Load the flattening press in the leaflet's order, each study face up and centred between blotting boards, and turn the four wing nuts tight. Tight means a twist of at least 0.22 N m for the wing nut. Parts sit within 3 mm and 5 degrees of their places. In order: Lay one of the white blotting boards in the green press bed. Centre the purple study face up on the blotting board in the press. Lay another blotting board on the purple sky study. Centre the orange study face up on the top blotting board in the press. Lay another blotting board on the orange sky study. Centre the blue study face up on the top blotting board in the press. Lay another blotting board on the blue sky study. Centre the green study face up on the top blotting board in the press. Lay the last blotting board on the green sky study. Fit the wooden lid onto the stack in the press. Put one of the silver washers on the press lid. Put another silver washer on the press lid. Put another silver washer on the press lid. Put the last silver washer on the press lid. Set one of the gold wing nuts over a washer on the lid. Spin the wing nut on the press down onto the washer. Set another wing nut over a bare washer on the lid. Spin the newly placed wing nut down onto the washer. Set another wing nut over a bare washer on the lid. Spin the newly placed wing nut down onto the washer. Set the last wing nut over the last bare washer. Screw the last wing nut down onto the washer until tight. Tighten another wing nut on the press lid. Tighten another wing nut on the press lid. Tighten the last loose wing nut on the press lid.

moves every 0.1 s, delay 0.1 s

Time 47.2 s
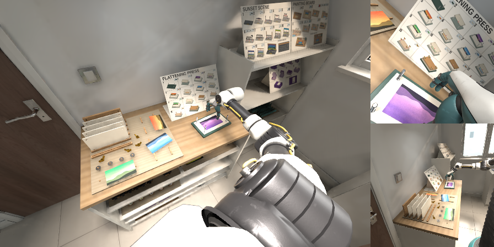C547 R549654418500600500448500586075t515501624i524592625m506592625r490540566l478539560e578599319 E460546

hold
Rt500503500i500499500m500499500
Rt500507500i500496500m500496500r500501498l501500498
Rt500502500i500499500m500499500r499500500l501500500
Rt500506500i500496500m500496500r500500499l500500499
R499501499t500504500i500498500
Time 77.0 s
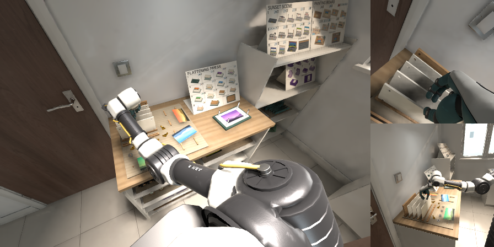C547 R434639394500600500458500591016t515531625i523562625m506562625r490540567l479539560e488607307 E460546

hold
R503503497
R504509495500501500500
R504516495
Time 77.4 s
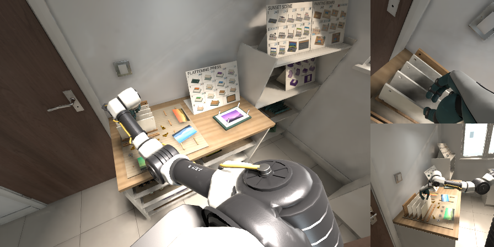C547 R435639394500600500458500591016t515531625i523562625m506562625r490540567l479539560e489607307 E460546

R503520496
R503518497
R501513498t500506500i500496501m500496501
R500505500
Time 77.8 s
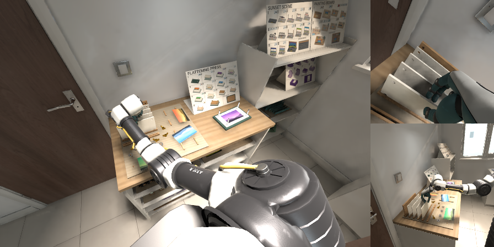C547 R436647392500600500459500591016t515531625i523562625m506562625r490540567l479539560e491610305 E460546

R499501501t500506500i500495500m500495500
Rt500505499i500493499m500494499
Rt500505500i500494500m500494500
Rt500503500i500494500m500495500
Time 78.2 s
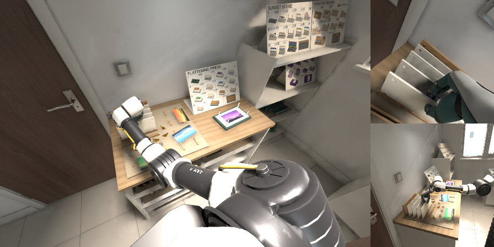C547 R436649393500600500459500591003t515538624i524556626m506556625r490540567l479539560e491610305 E460546

Rt501506497i499497498m500498498r500500499l500500499
Rt502519492i498493496m499493495r500500497l500500497
Rt504529486i497488494m499489493
Rt504530485i497486493m499487492r500500497l501501497
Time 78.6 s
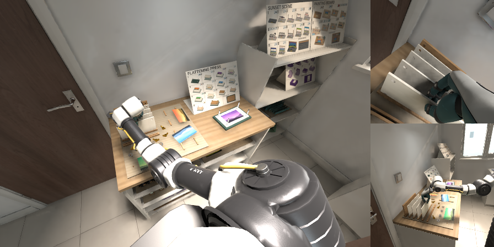C547 R436649393500600500459500591000t515538624i524553626m506554625r490540566l479539559e491610305 E460546

Rt504529486r500500497
R500497498i496485493r500500497l501501498
R500496497i495486494m498487493r500500497l500500498
Rr500500497l500500498
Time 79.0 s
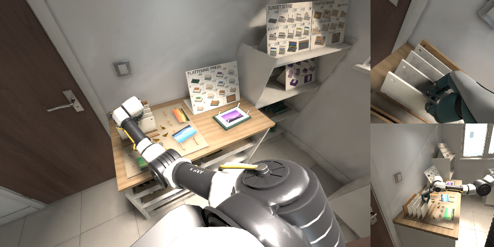C547 R436649393500600500459500591000t516540624i525553625m507553624r490540562l479540556e491610305 E460546

hold
Rr500501497l500501498
hold
R500497499
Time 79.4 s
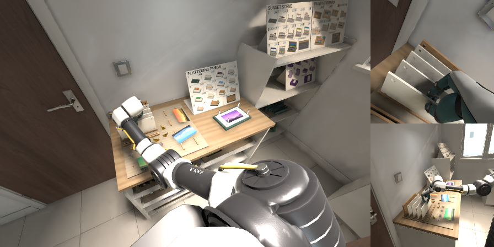C547 R436649393500600500459500591000t516540624i523554625m509553624r490540558l479541553e491610305 E460546

R500493499r499501499l500501499
R502487499499501500500
R506479499498503499500
R515475500494508498500r500502499
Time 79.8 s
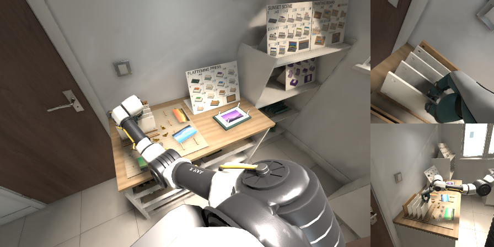C547 R436647393500600500459500591000t516540624i523553625m509553624r490541557l478542551e491610305 E460546

R529477502488516496500
R542483503482525496500
R553491503477532497500
R557497502474536499500
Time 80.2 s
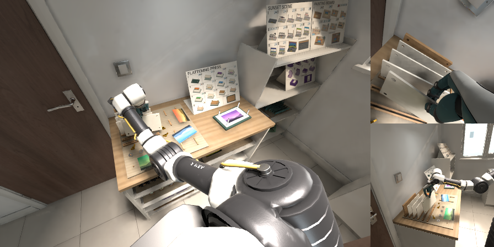C547 R445639393502599488474512596000t516540624i523554625m509553624r490543556l478542551e492606311 E460546

R557502500472538503500
R555504499472538507500
R554507499472538510500
R554509500473538514500
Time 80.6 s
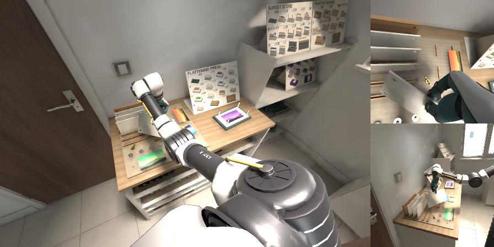C547 R466639392486588455521547586000t516540624i523554625m509553624r490543556l478542551e504603323 E460546

R554511502475538517500
R555510505478538519500
R553507507483537521500
R553504508486539522500
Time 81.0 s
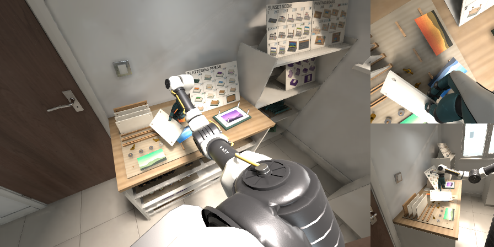C547 R488642393437558449543581539000t516540624i523554625m509553624r490543556l478542551e529604329 E460546

R550501510490540522500
R549498513494542521500m496486493
R546496515497541519500
R543496516499540517500
